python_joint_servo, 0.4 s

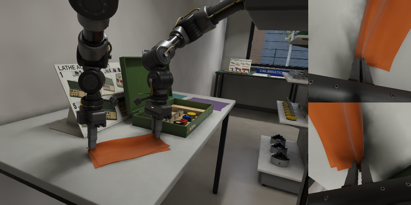R joints 65 10 -114 83 -58 -22 99, 423 -96 33, 0 1 -100, 89 -45 0, 9. L joints 70 2 -123 53 -51 2 31, 548 117 34, 0 0 -100, -89 45 0, 3. Torso joints 946. Base. Camera 67 647 348, 44 -87 -23, -88 -46 7
right.servo_j([1.128, 0.177, -1.996, 1.454, -1.013, -0.375, 1.732])
right.gripper.move(0.009)
left.servo_j([1.218, 0.039, -2.152, 0.932, -0.892, 0.039, 0.545])
left.gripper.move(0.003)
torso.move(0.946)
base.move(0.000, 0.000, 0.000)

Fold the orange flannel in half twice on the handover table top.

right.servo_j([1.118, 0.163, -2.034, 1.395, -0.961, -0.350, 1.695])
right.gripper.move(0.005)
left.servo_j([1.180, -0.003, -2.175, 0.822, -0.871, 0.077, 0.509])
left.gripper.move(0.000)
